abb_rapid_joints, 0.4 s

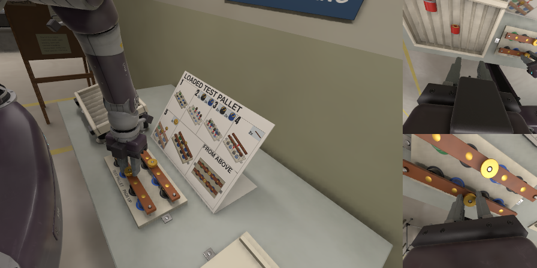R joints -53 44 35 78 0 23 -165, 307 137 67, 0 -1 -100, 61 -79 0, 29. L joints 44 6 37 94 0 42 -44, 321 442 265, 1 0 -100, 0 -100 0, 40. Torso joints 853. Base. Camera 183 -302 514, 54 62 -57, 80 -59 11
T_ROB_R: MoveAbsJ [-52.9,43.8,35.2,78.4,-0.3,22.9,-164.7], vmax, fine, tool0;
T_ROB_R: g_MoveTo 29.0;
T_ROB_L: MoveAbsJ [44.1,6.3,37.2,94.0,0.3,42.2,-44.2], vmax, fine, tool0;
T_ROB_L: g_MoveTo 40.2;
Set_torso [853.3];
Set_base [0.0,0.0,0.0];

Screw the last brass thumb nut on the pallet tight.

T_ROB_R: MoveAbsJ [-52.9,43.7,35.4,78.5,0.0,22.6,-120.7], vmax, fine, tool0;
T_ROB_R: g_MoveTo 24.7;
T_ROB_L: MoveAbsJ [44.2,6.3,37.2,94.0,0.3,42.2,-44.3], vmax, fine, tool0;
Set_base [-0.1,0.0,0.0];
